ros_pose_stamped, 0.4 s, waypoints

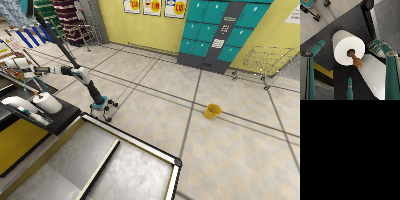R 529 -107 1202, 36 7 -93, 91 18 37, 175, tips 0 -96 200, 83 48 200, -83 48 200. Base. Camera 1104 1205 1980, -63 -10 -77, -16 99 0
pose: {position: {x: 0.5294, y: -0.1074, z: 1.2025}, orientation: {x: 0.622, y: 0.760, z: 0.144, w: 0.117}}
gripper: {position: 0.1749}
thumb: {thumb_x: 0.0000, thumb_y: -0.0962, thumb_z: 0.1996}
index: {index_x: 0.0833, index_y: 0.0480, index_z: 0.1996}
middle: {middle_x: -0.0833, middle_y: 0.0480, middle_z: 0.1996}
base: {forward: 0.0000, left: 0.0000, turn_left: 0.000}

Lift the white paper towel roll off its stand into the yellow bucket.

pose: {position: {x: 0.5634, y: -0.1068, z: 1.1134}, orientation: {x: 0.629, y: 0.761, z: 0.121, w: 0.103}}
thumb: {thumb_x: 0.0000, thumb_y: -0.0947, thumb_z: 0.1996}
index: {index_x: 0.0822, index_y: 0.0475, index_z: 0.1996}
middle: {middle_x: -0.0822, middle_y: 0.0475, middle_z: 0.1996}
